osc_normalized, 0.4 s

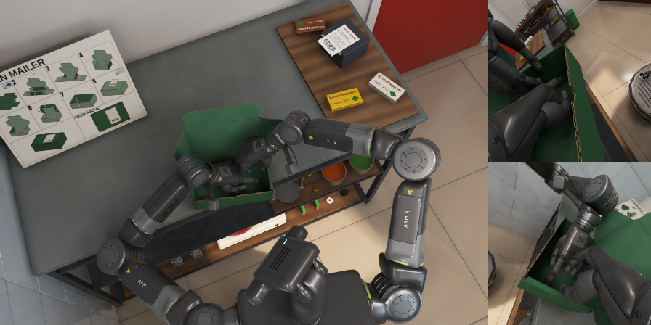R 494 37 940, 0 1 -100, 8 100 1, 26, tips 15 26 124, 21 67 125, 4 67 125, -12 68 122, -27 70 110. L 470 119 857, -2 7 -100, -24 97 8, 0, tips 32 -83 87, 31 -140 100, 5 -40 64, -10 -38 59, -22 -37 54. Base. Camera -51 112 2191, 41 -3 -91, -17 -98 -4

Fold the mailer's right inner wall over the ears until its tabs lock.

[-0.006, 0.009, 0.003, -0.003, 0.000, 0.055, 0.40, 0.000, 0.000, 0.000, 0.000, 0.000, 0.000, 0.000, 0.000, 0.000, 0.000, 0.000, 0.000, 0.000, 0.000, 0.000, -0.011, -0.044, -0.035, -0.003, 0.004, 0.025, 1.00, 0.000, 0.000, 0.000, -0.076, -0.073, -0.091, 0.000, 0.000, 0.000, 0.000, 0.000, 0.000, 0.000, 0.000, 0.000, 0.000, 0.000, 0.000]
